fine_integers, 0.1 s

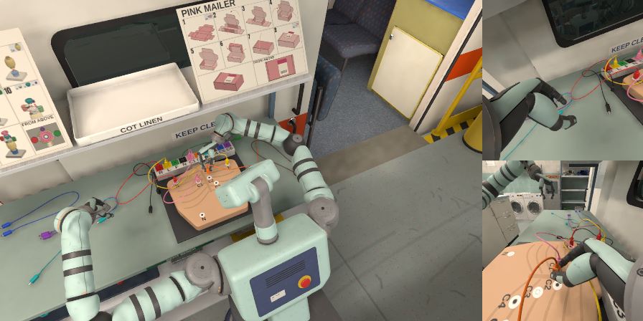R 557 46 103, -66 21 -72, 33 94 -2, 2, tips 15 28 104, 13 48 105, 5 38 53. L 479 432 180, 9 -42 -90, -98 -21 0, 16, tips 13 -19 104, 13 -59 105, 5 -37 62. Base. Camera -226 263 1096, 58 -27 -76, -44 -90 -2
55658,4620,10298,-4106,-23474,-1361,247,1455,2792,10423,1332,4816,10534,545,3782,5264,47926,43201,17956,21922,-17794,4890,1602,1263,-1940,10434,1293,-5910,10537,547,-3695,6224,0,0,0

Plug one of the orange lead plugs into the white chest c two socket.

55620,4581,9643,-4108,-23466,-1347,0,1562,4034,10014,1537,3568,10042,543,3786,5260,47906,43186,17991,21923,-17800,4895,1590,1301,-1958,10395,1287,-5972,10533,543,-3695,6235,13,-1,1
